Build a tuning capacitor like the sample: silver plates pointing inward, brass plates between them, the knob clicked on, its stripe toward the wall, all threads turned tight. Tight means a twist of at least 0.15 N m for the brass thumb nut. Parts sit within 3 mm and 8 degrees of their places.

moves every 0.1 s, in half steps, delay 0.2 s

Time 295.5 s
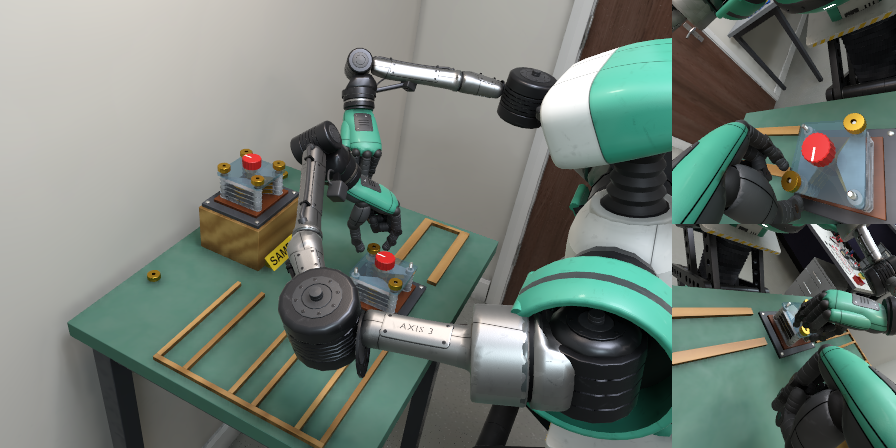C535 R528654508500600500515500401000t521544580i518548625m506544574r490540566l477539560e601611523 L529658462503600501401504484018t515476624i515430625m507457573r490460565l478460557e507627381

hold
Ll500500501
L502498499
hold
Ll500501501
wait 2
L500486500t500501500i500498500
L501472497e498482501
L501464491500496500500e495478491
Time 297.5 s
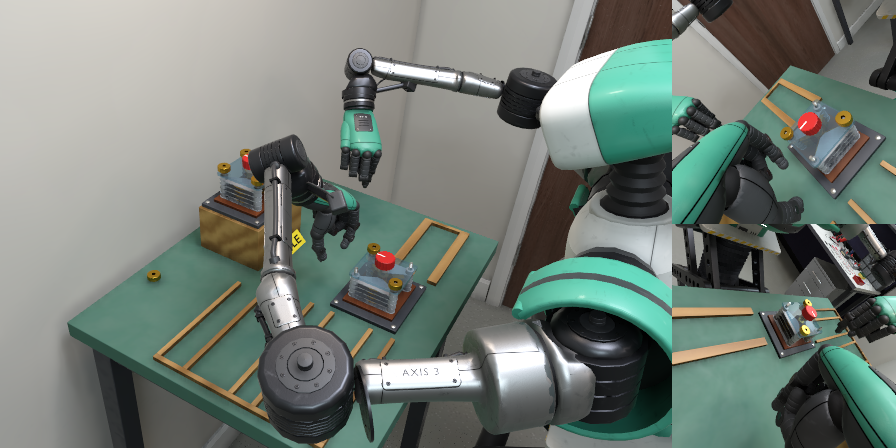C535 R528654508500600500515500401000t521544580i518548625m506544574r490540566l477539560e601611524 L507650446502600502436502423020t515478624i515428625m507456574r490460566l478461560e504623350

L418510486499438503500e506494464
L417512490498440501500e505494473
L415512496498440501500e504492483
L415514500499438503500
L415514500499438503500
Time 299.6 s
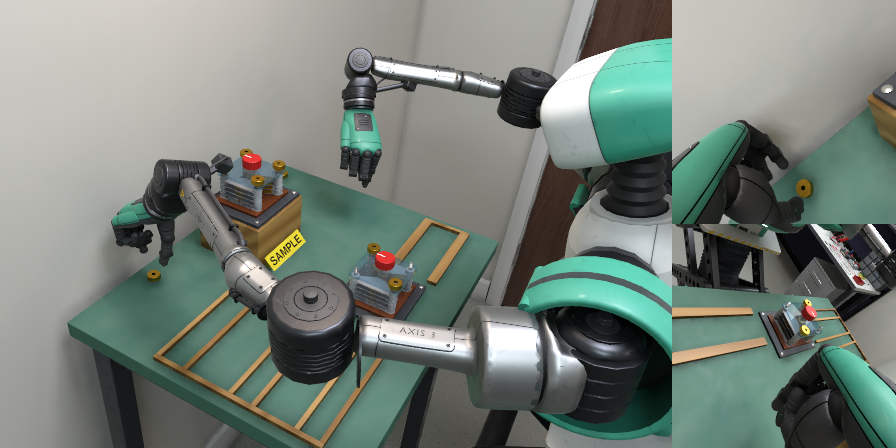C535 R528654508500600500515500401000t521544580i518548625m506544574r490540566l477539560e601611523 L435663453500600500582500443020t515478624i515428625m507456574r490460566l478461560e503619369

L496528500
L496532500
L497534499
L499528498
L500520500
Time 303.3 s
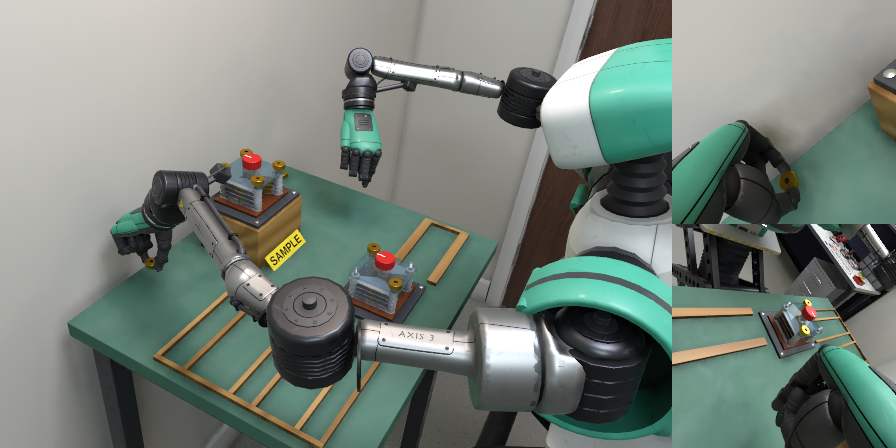C535 R528654508500600500515500401000t521544580i518548625m506544574r490540566l477539560e601611523 L434667453500600500582500443007t515467624i515437625m507455563r490457556l478458551e504621370

hold
L513492500500504500500
L529484498500508500500
L552472496500514500500
L573464494500522500500
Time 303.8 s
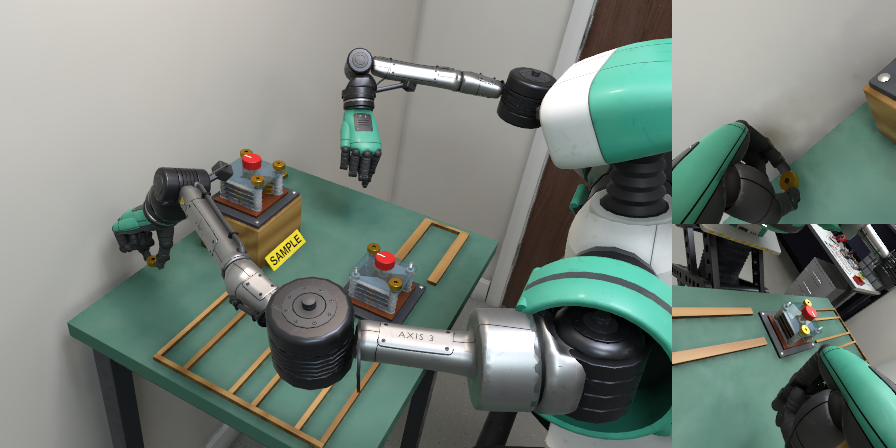C535 R527654508500600500515500401000t521544580i518548625m506544574r490540566l477539560e601611523 L437665453500600500581500441007t515467624i515437625m507455563r490457556l478458551e503621368

L589462492501530502500e498488437
L597464491500534500500e500488438
L602468492500536500500e502492448
L602474494500538500500e504498454
L604476493500540500500e505496457
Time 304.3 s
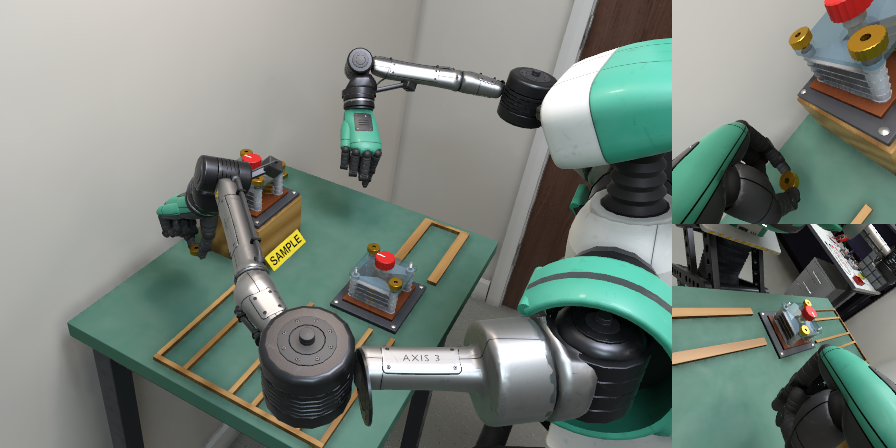C535 R528654508500600500515500401000t521544580i518548625m506544574r490540566l477539560e601611524 L460656451498600500563501422006t515467624i515437625m507455563r490457556l478458551e503619353

L603478491499540498500
L603480491500540500500
L604484493500540500500
L606488492502540499500
L606490492501540497500
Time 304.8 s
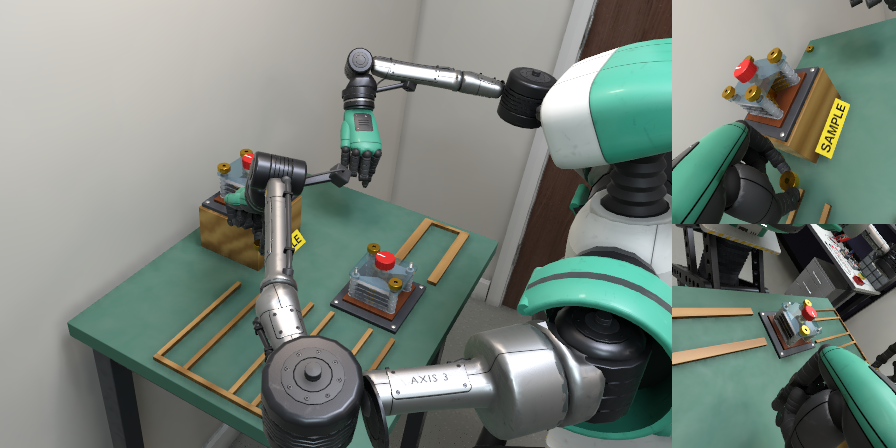C535 R528654508500600500515500401000t521544580i518548625m506544574r490540566l477539560e601611523 L486651450496600502532503405006t515467624i515437625m507455563r490457556l478458551e504619343

L606494492499538498500e502498489
L602498494500536500500e502496493
L592502493500530500500
L579502494502524499500
L555504494501516497500
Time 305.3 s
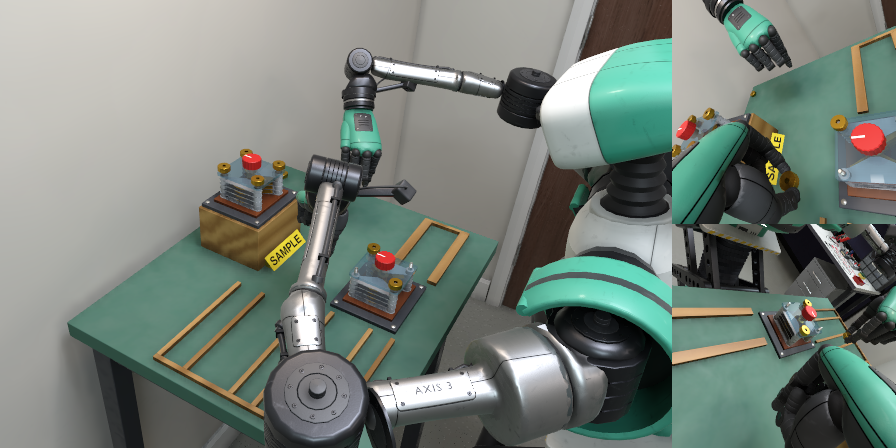C535 R528654508500600500515500401000t521544580i518548625m506544574r490540566l477539560e601610523 L515650448497600503498503400006t515467624i515437625m507455563r490457556l478458551e505619340

L533504498499508498500
L515502499
hold
hold
Lt502486496r500499499
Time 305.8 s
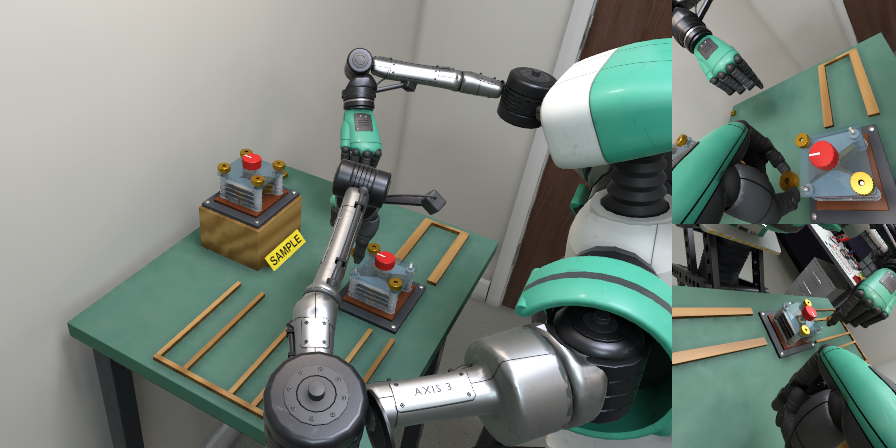C535 R528654508500600500515500401000t521544580i518548625m506544574r490540566l477539560e601611523 L521650447497600503492503400006t515467624i515437625m507455563r490457556l478458551e505620340

L500504500
L502508499503500501500
L502512499
L500512500503500501500
L500510500503500501500
L501510497
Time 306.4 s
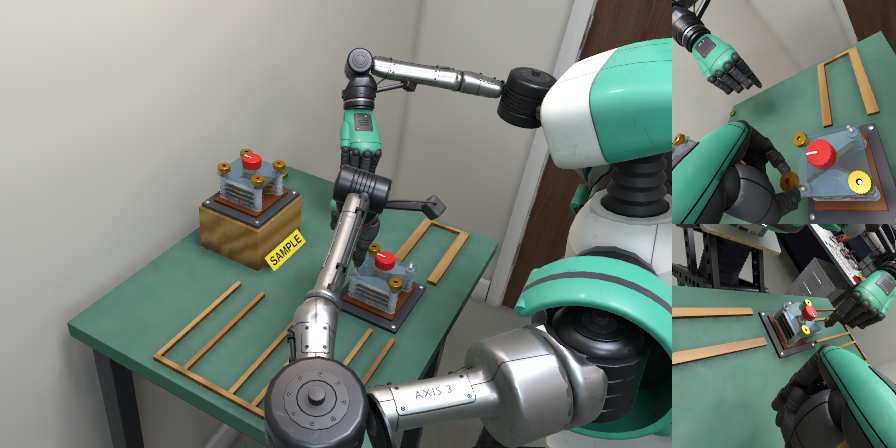C535 R528654508500600500515500401000t521544580i518548625m506544574r490540566l477539560e601611523 L521653447497600505492504400007t516468624i515437625m507455563r490457556l478458551e506621340

L501510497
L500508500
L500506500
L500506500
L500504500
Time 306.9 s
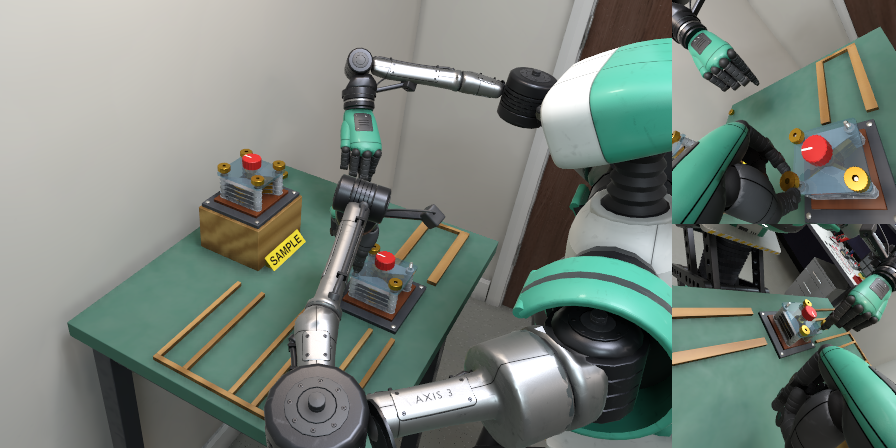C535 R528654508500600500515500401000t521544580i518548625m506544574r490540566l477539560e601611523 L521655447496600506492505400007t516468624i515437625m507455563r490457556l478458551e506622339

L500504500
hold
L502504499
L502504499
L500504500
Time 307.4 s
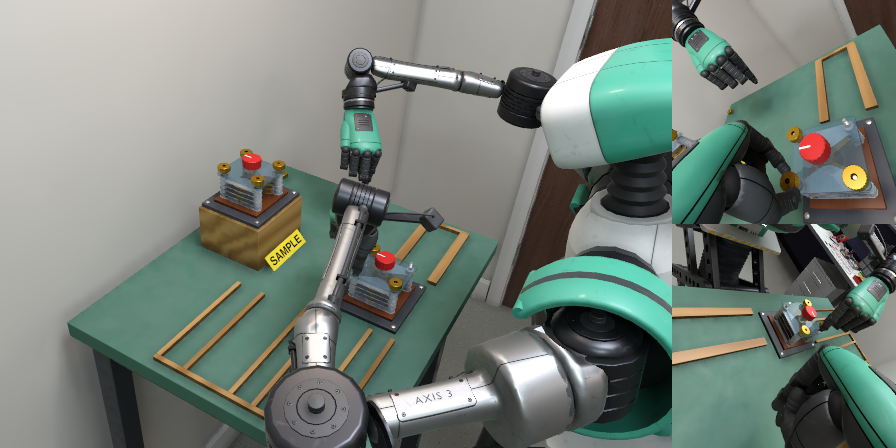C535 R528654508500600500515500401000t521544580i518548625m506544574r490540566l477539560e601611523 L521657447496600506492505400007t516468624i515437625m507455563r490457556l478458551e506623339

L500504500
L502504499
L502502499
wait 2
Lt500493498i501508498
Lt499500500i500501500
Lt500501500i500499500
Lt500502500i500498500
Lt500502500i500498500
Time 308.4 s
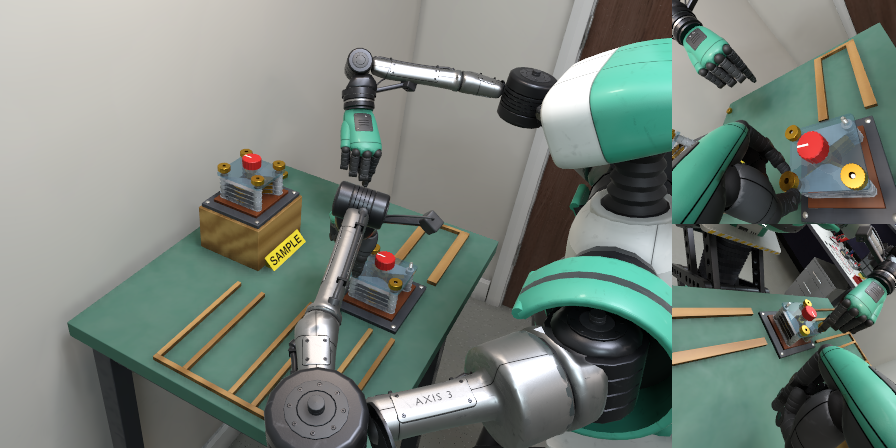C535 R528654508500600500515500401000t521544580i518548625m506544574r490540566l477539560e601611523 L521658447496600506492505400009t515469624i515436625m507455563r490457556l478458551e506623338

Lt500502500i500498500
Lt501502500i500498500
Lt500504500m500501505r500502504l501502502
Li500498500m500502507r500501503l500501503
Lt500503500m499502508r500502507l501502506
L487498494497500499500m499502504r500500504
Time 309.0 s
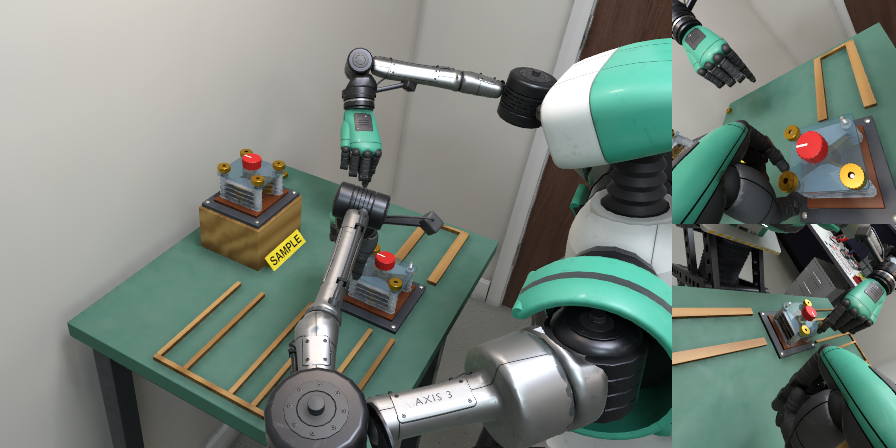C535 R528654508500600500515500401000t521544580i518548625m506544574r490540566l477539560e601611523 L521658447496600506492505400015t515474624i515432625m507456567r490458558l478460553e506623338

L465494481492500495500m500500502r500500504l500500503
L471494479489500493500m500499502r500500502l500500502
L508496488m500499502r500500502l500500502
L542498497e498492505
L555498494m500499502r500501501e499492503
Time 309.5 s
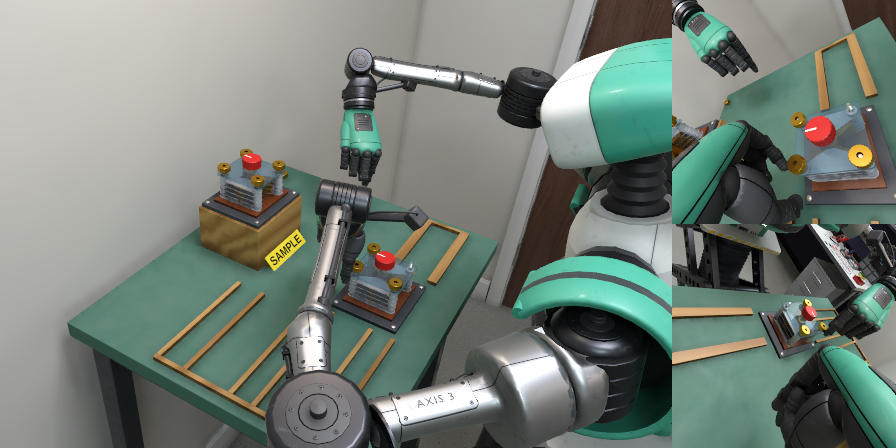C535 R527654508500600500515500401000t521544580i518548625m506544574r490540566l477539560e601611523 L518657444500600500492500400017t515475624i514429625m506457573r490459564l478461558e506622337

L552498508i502507500r500501501e494496517
L531500542i501508499e487500552
L500500556i500502500
L470500535r500500501
L453500511i500499500
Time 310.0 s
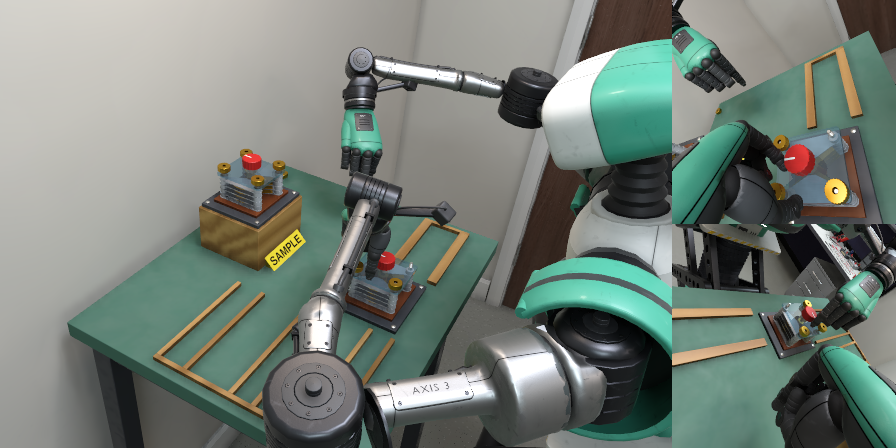C535 R528654508500600500515500401000t521544580i518548625m506544574r490540566l477539560e601610523 L526657451500600500492500400016t515475624i515432625m506456574r490460565l478461559e504621346

L444500504502500499500
L448500487t490497500
L462500456
L497502448t494494499
L530498467t499499500
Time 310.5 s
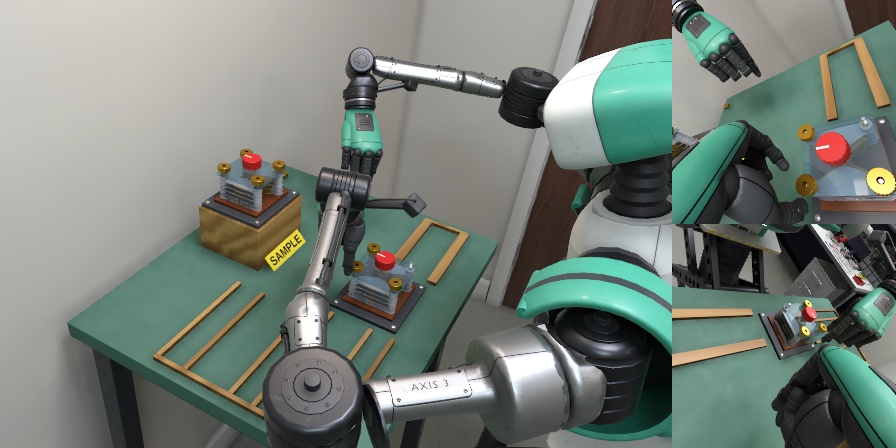C535 R527654508500600500515500401000t521544580i518548625m506544574r490540566l477539560e601611523 L516657448501600500492500400018t515477625i515431625m506456575r490460566l478461559e505622341

L551496487
L557498493e499492498
L548500510t501500500i502508499
L528500545i501508499
L500502556i500502500
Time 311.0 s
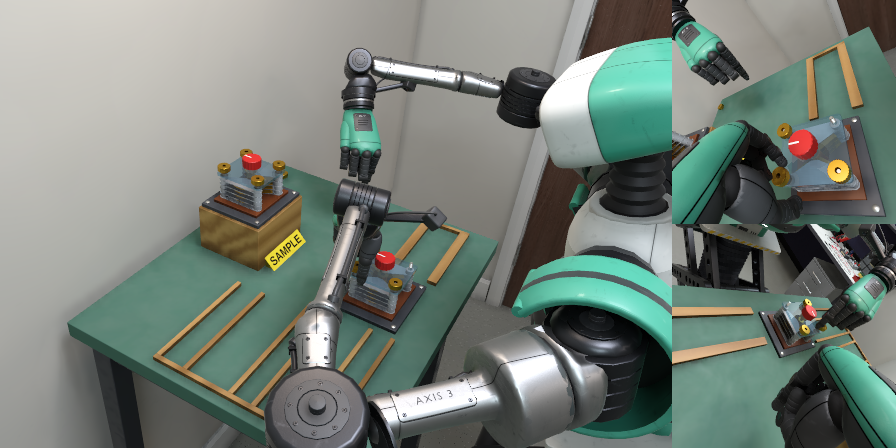C535 R528654508500600500515500401000t521544580i518548625m506544574r490540566l477539560e601610524 L526657445500600500492500400018t514476624i515430625m506456575r490460566l478461559e506621339

L471500532
L452498509i499499500
L445498506
L449500489t490497499
L464500456t489490499
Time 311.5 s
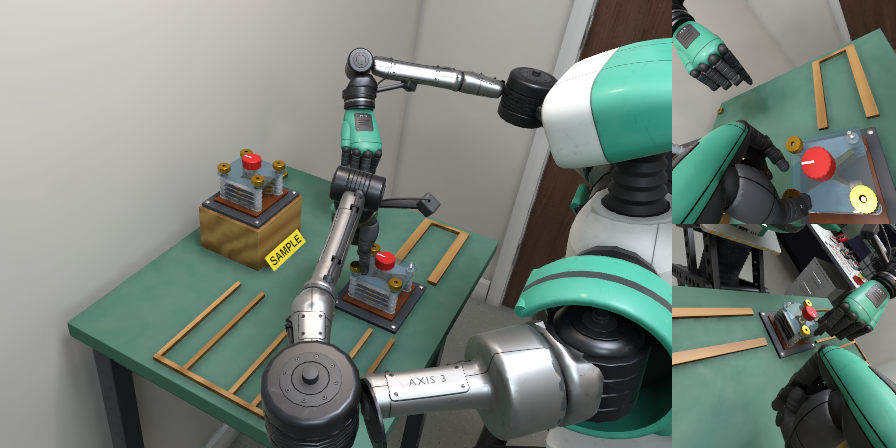C535 R528653508500600500515501401000t521544580i518548625m506544574r490540566l477539560e601610523 L520657452501600500492500400026t525484625i515431625m506456575r490460566l478461559e504622346

L497502446t495493499
L530498467t499499500e508492469
L551498489t501501500
L555498494i501501500
L548500510
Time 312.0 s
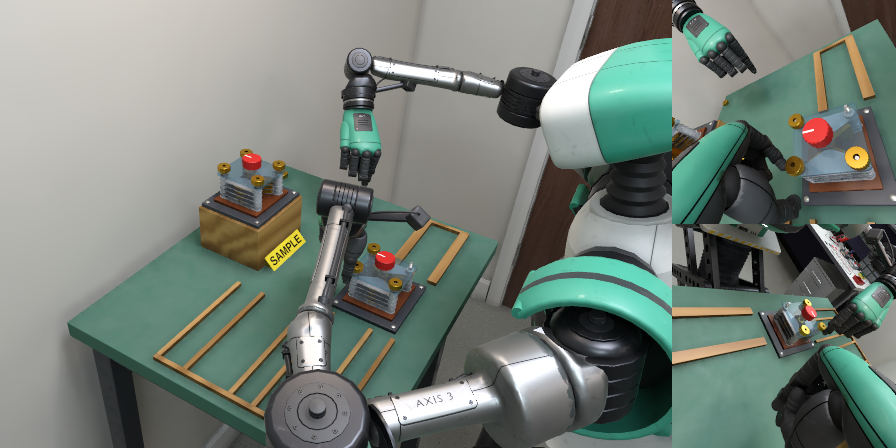C535 R527654508500600500515500401000t521544580i518548625m506544574r490540566l477539560e601611524 L520657444500600501492501400020t514475624i514424626m506456575r490460566l478461559e506622337

L527500543i502508499
L500500556i500502500
L472500534
L453500511i499499500
L444500504
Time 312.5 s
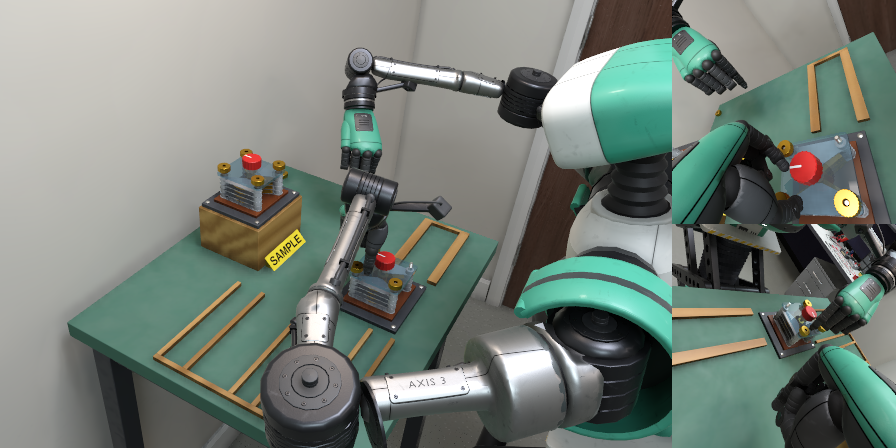C535 R528654508500600500515500401000t521544580i518548625m506544574r490540566l477539560e601611523 L525657452501600500492500400018t518477624i515431625m506456574r490460566l478461559e504622346

L448500487t490496500e503494480
L464500456t489490499
L497502446t495493499
L530498467t499499499
L551498487t501500500
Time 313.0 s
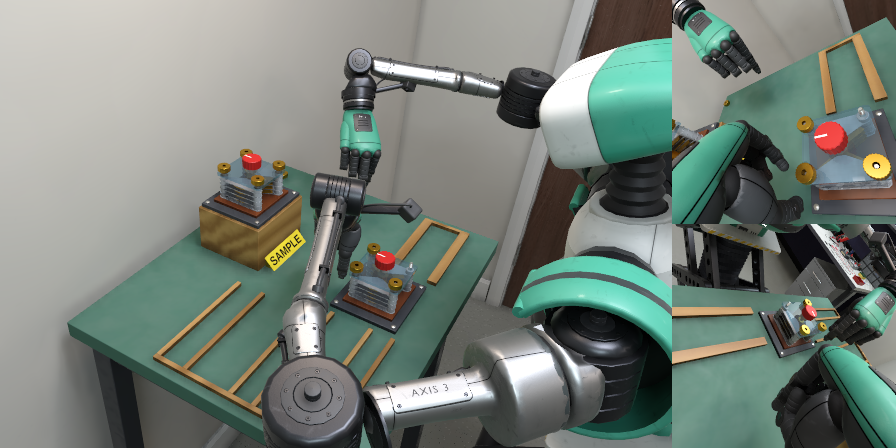C535 R527654508500600500515500401000t521544580i518548625m506544574r490540566l477539560e601611524 L516657445501600500492500400017t514475624i515431625m506456575r490460566l478461559e506622338

L555498494t502501500i501501500
L535500502500502500500i502508499
L494500517504500500500i502508499
L473502525506500500500i500502500
L481502518504500499500
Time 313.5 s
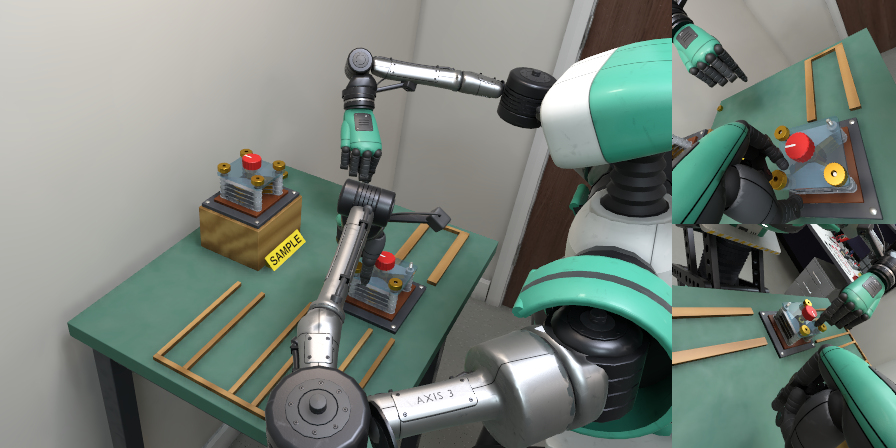C535 R528654508500600500515500401000t521544580i518548625m506544574r490540566l477539560e601611524 L524657445500600502492502400017t515475624i516431625m506456575r490460566l478461559e506622339

L494500507
hold
hold
hold
hold
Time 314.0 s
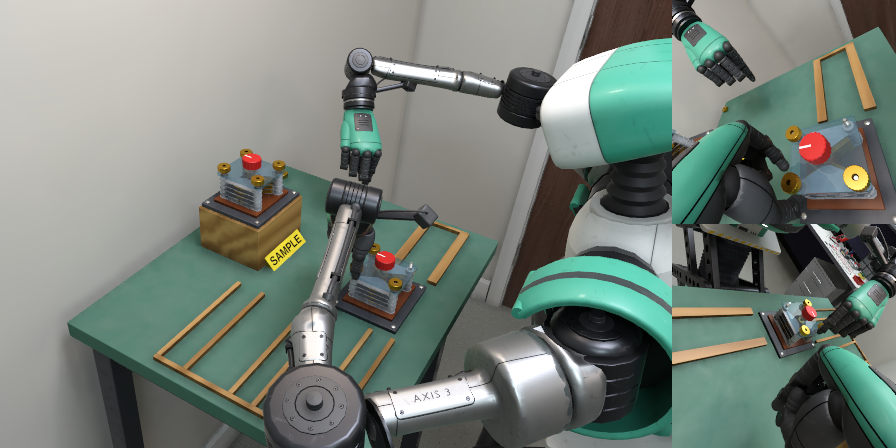C535 R528654508500600500515500401000t521544580i518548625m506544574r490540566l477539560e601611523 L521657448500600503492503400017t515475624i515431625m506456575r490460566l478461559e506623340

L477500485496500501500
L462500474494500500500
L488498479496500500500
L529500491e500492500
L550500496
L559500497
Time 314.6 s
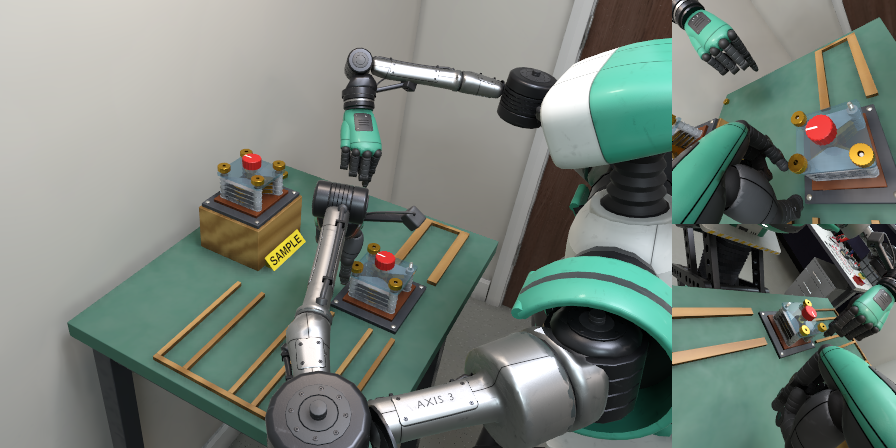C535 R527654508500600500515500401000t521544580i518548625m506544574r490540566l477539560e601611524 L518657444500600501493501400019t515475624i514427626m506456575r490460566l478461559e506622337

L543500524i502509499
L517498556
L484500549i500501500
L460500519
L448500504
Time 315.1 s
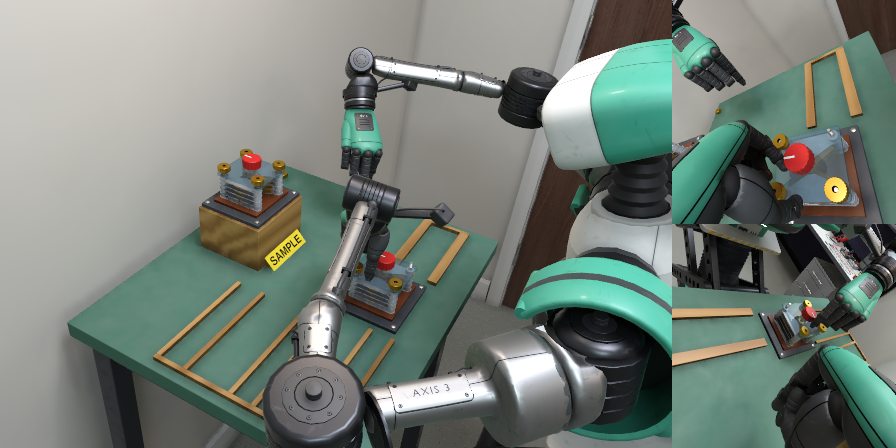C535 R528654508500600500515500401000t521544580i518548625m506544574r490540566l477539560e601611523 L526657451500600500492500400016t515475624i515432625m506456575r490460566l478461559e504622346

L444500500t493499500i500499500
L456500474t489494500e507494467
L482502447t492491499
L517498453t498497500
L542498480t501500500
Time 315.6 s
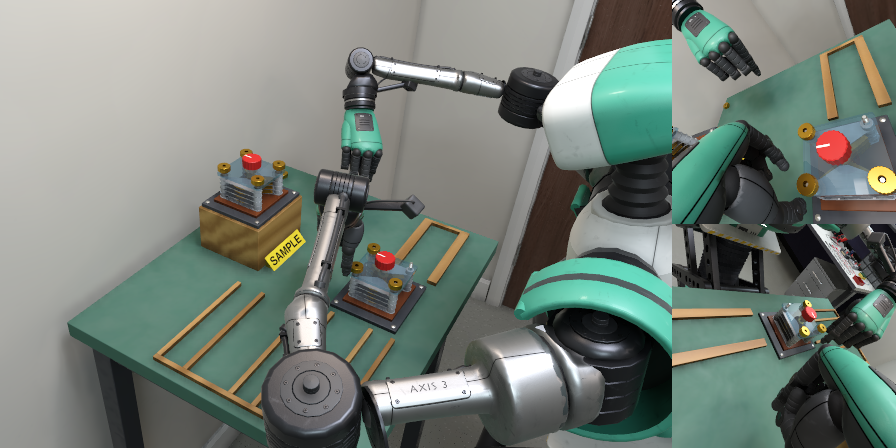C535 R527654508500600500515500401000t521544580i518548625m506544574r490540566l477539560e601611523 L515658448501600500492500400018t515477625i515431625m506456575r490460566l478461559e506622339

L551498494
L557500498i501505500
L540500526i501509499
L515500556
L483500547i500501500
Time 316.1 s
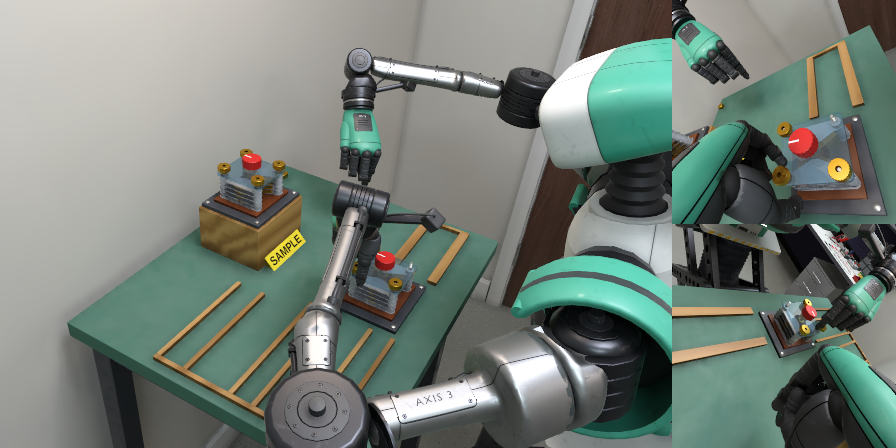C535 R528654508500600500515500401000t521544580i518548625m506544574r490540566l477539560e601611524 L526658444500600500492500400018t515476625i515429626m506456575r490460566l478461559e506622340

L460500519
L448498504i500499500e500494496
L444500500t493498499
L456500474t489493499
L482502447t492491498
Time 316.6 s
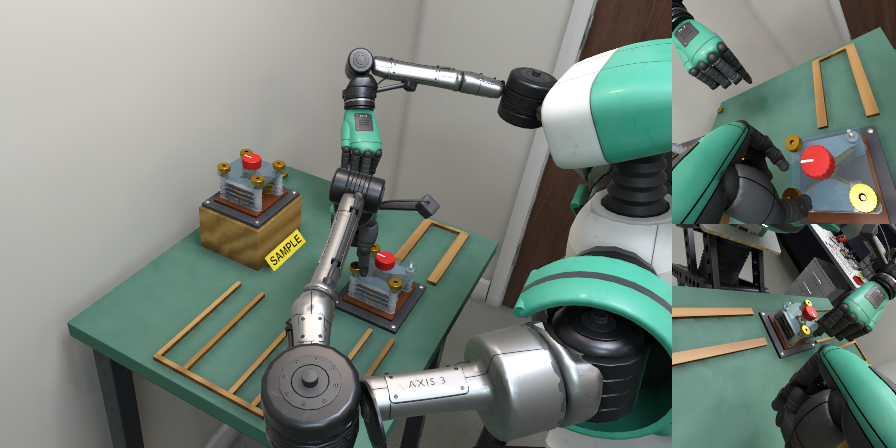C535 R528653508500600500515501401000t521544580i518548625m506544574r490540566l477539560e601611523 L520657451501600500492500400025t523484625i515431625m506456575r490460566l478461559e504622345

L517498453t499498500
L541496478t501500500
L551498494
L557502498
L540500526i502509499
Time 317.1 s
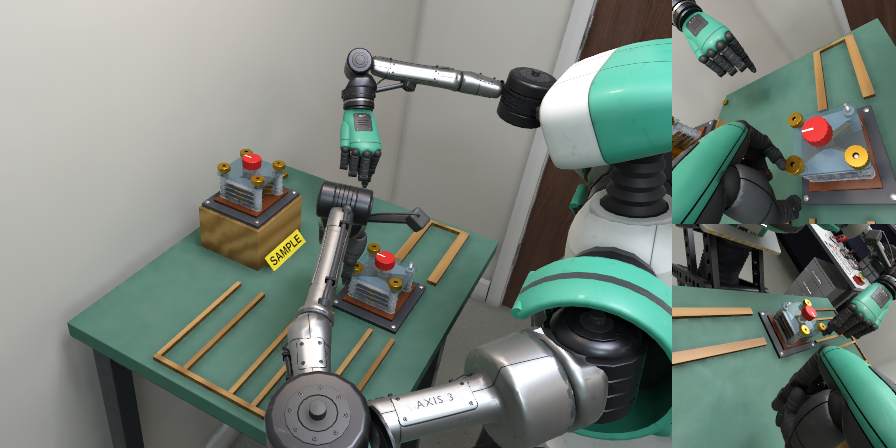C535 R527654508500600500515500401000t521544580i518548625m506544574r490540566l477539560e601611524 L520657444500600501493501400020t514475624i513424626m506456575r490460566l478461559e506622337

L517498556e484496566
L484500549i500501500
L458500520
L448500504
L444500500501500502500
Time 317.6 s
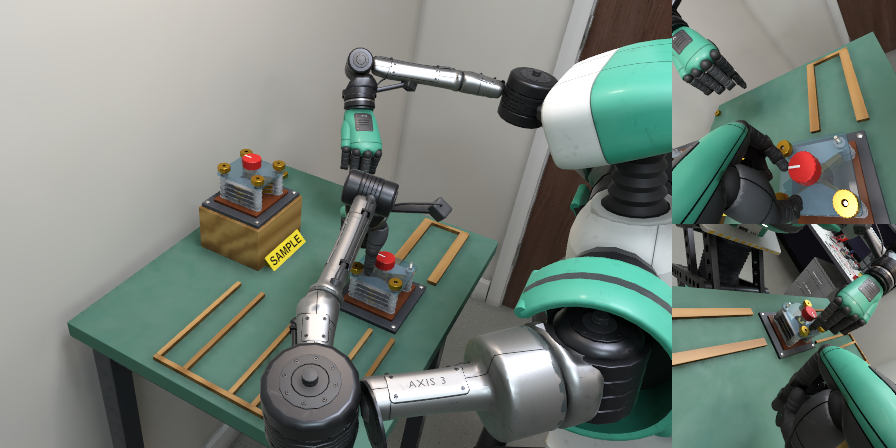C535 R528654508500600500515500401000t521544580i518548625m506544574r490540566l477539560e601611523 L524658452501600500492500400018t519476624i515431625m506456575r490460566l478461559e504622346

L456502474t489493499
L480502448t492490499
L517500453t499498500
L541496478
L553498493
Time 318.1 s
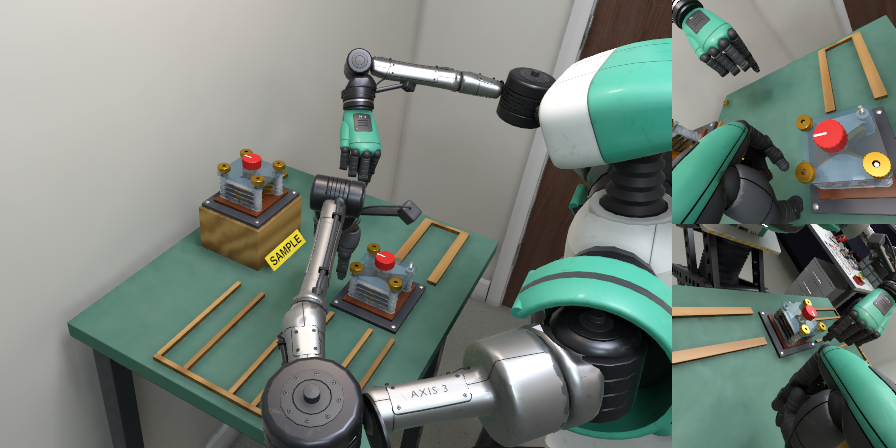C535 R527654508500600500515500401000t521544580i518548625m506544574r490540566l477539560e601611524 L515658445500600500492500400016t513474624i515431625m506456575r490460566l478461559e506623337

L557500498t501501500e498494505
L540500526i502509499e489494534
L515498556
L483500547i500501500
L460500519
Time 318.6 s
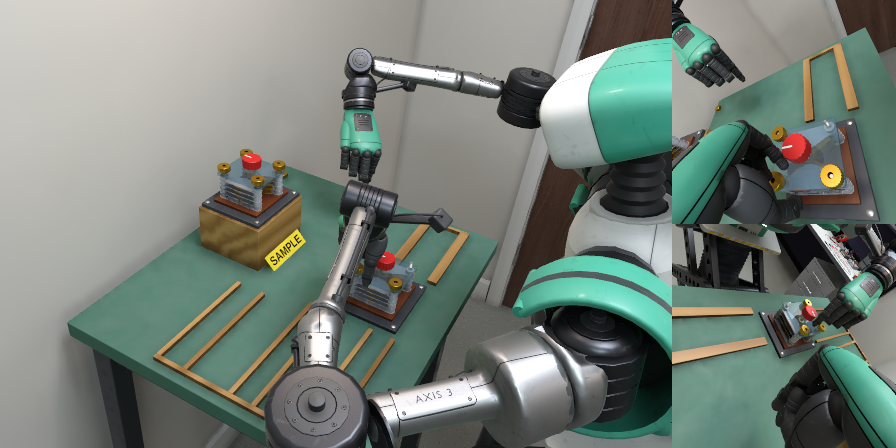C535 R528654508500600500515500401000t521544580i518548625m506544574r490540566l477539560e601611524 L527658449500600500492500400017t515476624i515431625m506456575r490460566l478461559e505622344

L448500504
L445500506
L459500509t489493499
Lt492490498
Lt499497500
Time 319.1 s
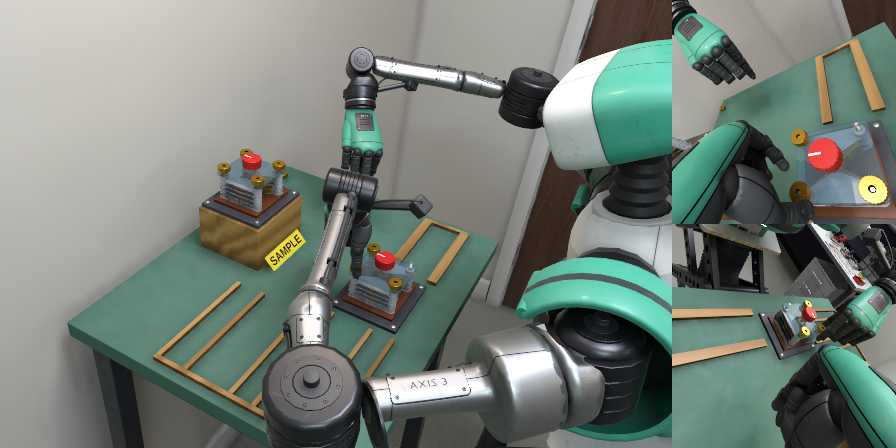C535 R528653507500600501515501401000t521544580i518548625m506544574r490540566l477539560e601611523 L517658452500600500492500400021t517480625i515431625m506456575r490460566l478461559e504623346

L501498497t501500500
L501498491
L497500463
L498500439
L518500451
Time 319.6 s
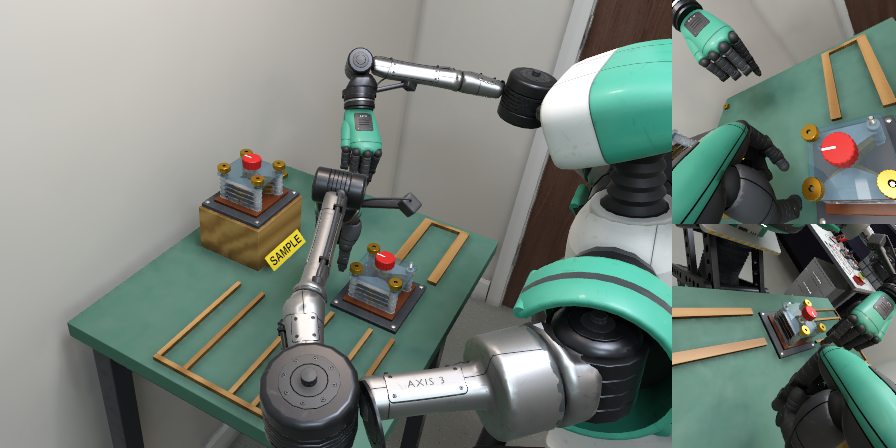C535 R528654508500600500515500401000t521544580i518548625m506544574r490540566l477539560e601611524 L516658450500600500492500400017t514475624i515431625m506456575r490460566l478461559e505623343

L540498481t501500500
L550500496e500492500
L558500500
L541500525i502509499
L517500556i501506499
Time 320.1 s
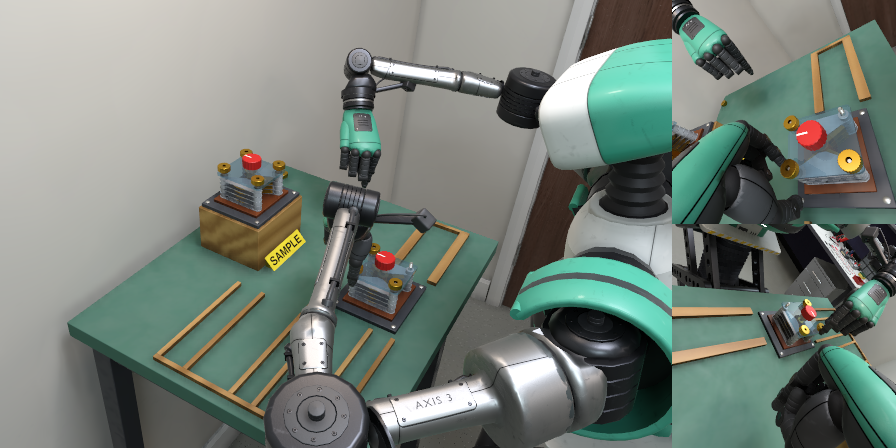C535 R527654508500600500515500401000t521544580i518548625m506544574r490540566l477539560e601610523 L523658444500600500492500400020t515475624i514424626m506456575r490460566l478461559e506622338

L484500549i500501500
L458500520
L448498504
L444498500t492499500
L456500474t489494500
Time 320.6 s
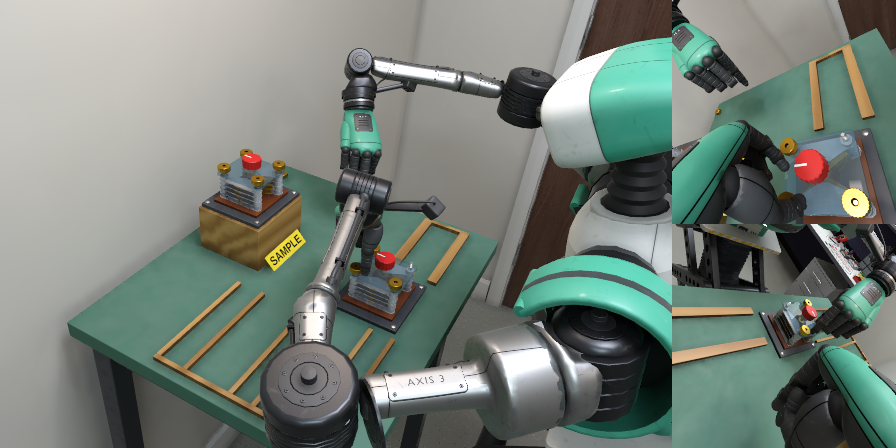C535 R528654508500600500515500401000t521544580i518548625m506544574r490540566l477539560e601610523 L522658452501600499492499400020t524479625i515431625m506456575r490460566l478461559e504623346

L480502448t492491499
L515500454t499497500e511492451
L544498479t501500500
L553498493
L557500498
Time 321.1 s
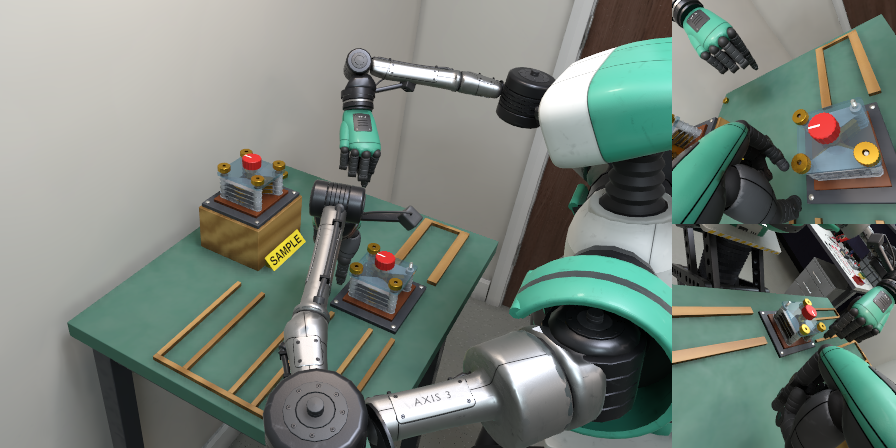C535 R527654508500600500515500401000t521544580i518548625m506544574r490540566l477539560e601611523 L517658444500600500492500400017t513475625i515430626m506456575r490460566l478461559e506622337

L541500525i502509499
L516498554i500505499
L483500547i500501500
L458500520
L448500504i500499500
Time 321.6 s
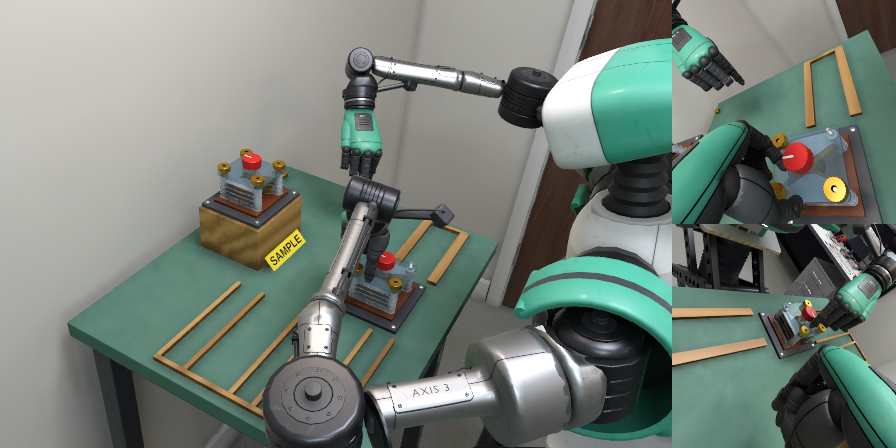C535 R528654508500600500515500401000t521544580i518548625m506544574r490540566l477539560e601611523 L526658450500600500492500400017t515476625i515432625m506456575r490460566l478461559e504623346

L444500500t493498499
L453500473t486498499
L470500447t482494499e514492439
L512502457t493496499
L540498483t500499500
